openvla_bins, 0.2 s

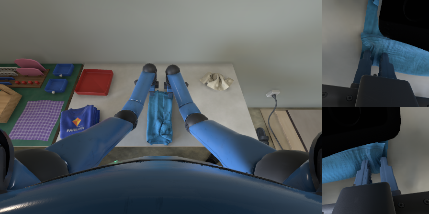R 66 -89 915, 1 46 89, 6 -89 46, 20. L -59 -98 920, 1 46 89, -6 89 -46, 18. Base. Camera 785, 0 -47 -88

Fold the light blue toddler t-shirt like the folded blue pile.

128 129 128 127 127 128 43 127 129 128 127 127 129 38 128 128 128
